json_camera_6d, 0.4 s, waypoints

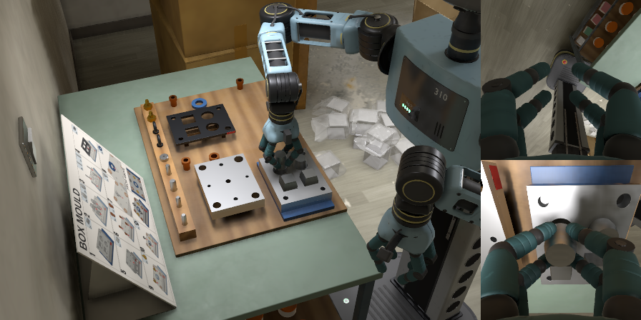R 102 -3 1383, 3 73 68, 96 -22 19, 9, tips 20 -12 129, 19 13 130, -19 13 129, -19 -13 130. L 274 183 949, 4 73 68, -77 -41 49, 22, tips 19 19 131, 19 -19 131, -19 -19 131, -19 18 131. Base. Camera 1037, -4 -73 -68
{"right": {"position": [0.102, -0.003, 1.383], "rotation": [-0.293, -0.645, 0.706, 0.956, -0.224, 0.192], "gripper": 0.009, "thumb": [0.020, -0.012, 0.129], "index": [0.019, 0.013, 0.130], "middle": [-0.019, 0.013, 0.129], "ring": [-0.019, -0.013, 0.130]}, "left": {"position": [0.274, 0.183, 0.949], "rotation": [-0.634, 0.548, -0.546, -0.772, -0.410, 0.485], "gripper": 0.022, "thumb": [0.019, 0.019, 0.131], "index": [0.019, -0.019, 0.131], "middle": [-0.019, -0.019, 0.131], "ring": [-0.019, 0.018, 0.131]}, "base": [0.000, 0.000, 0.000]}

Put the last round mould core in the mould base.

{"right": {"position": [0.102, -0.001, 1.384], "rotation": [-0.292, -0.641, 0.710, 0.956, -0.224, 0.192], "gripper": 0.001, "thumb": [0.019, -0.001, 0.125], "index": [0.019, -0.008, 0.119], "middle": [-0.019, -0.007, 0.119], "ring": [-0.019, 0.009, 0.119]}, "left": {"position": [0.274, 0.183, 0.950], "rotation": [-0.634, 0.549, -0.545, -0.772, -0.410, 0.485], "gripper": 0.022, "thumb": [0.019, 0.019, 0.132], "index": [0.019, -0.019, 0.131], "middle": [-0.019, -0.019, 0.131], "ring": [-0.019, 0.019, 0.131]}, "base": [0.000, 0.000, 0.000]}
